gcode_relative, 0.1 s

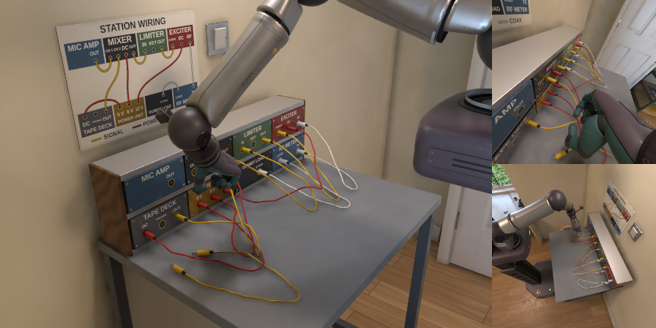R 566 189 145, 34 2 -94, -2 -100 -2, 6, tips 17 32 107, 18 62 108, 6 43 74, -10 40 66, -21 39 60. Base. Camera -76 785 594, 61 -68 -41, -76 -65 -3

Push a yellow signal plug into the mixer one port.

G91 G1 X-7.2 Y17.7 Z-13.6 A-0.2 B-0.9 C-0.3 S6.6
